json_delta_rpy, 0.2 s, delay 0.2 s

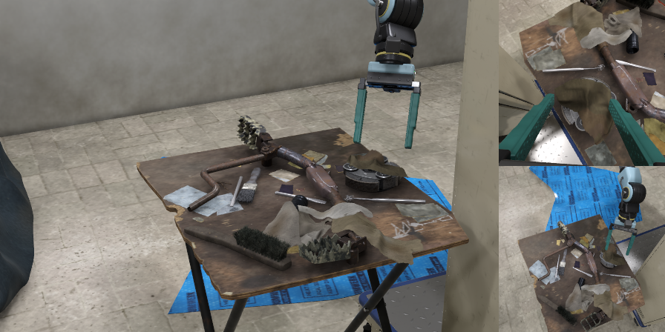R 474 -43 79, 36 44 -82, 78 -62 1, 80. Camera 1113 1073 638, -29 -85 -43, -94 34 -4

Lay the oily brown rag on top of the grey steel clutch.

{"arm": {"position": {"x": -0.1, "y": -20.8, "z": 25.9}, "rotation": {"roll": -0.7, "pitch": 0.8, "yaw": 0.0}}}
